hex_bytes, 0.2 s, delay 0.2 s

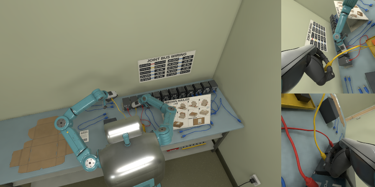R -125 1450 1004, -9 93 34, -97 -1 -23, 0, tips 19 41 104, 20 50 105, 6 46 61. L -282 1094 839, -21 94 26, -78 0 -63, 2, tips 18 -34 106, 19 -57 108, 7 -45 63. Base. Camera 1492, -4 78 63, 100 5 0

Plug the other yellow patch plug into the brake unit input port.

800800800800800800FFF7F77B58207F984182D7FA80381A800800800800800800FEF800800800800800800800800800800800800
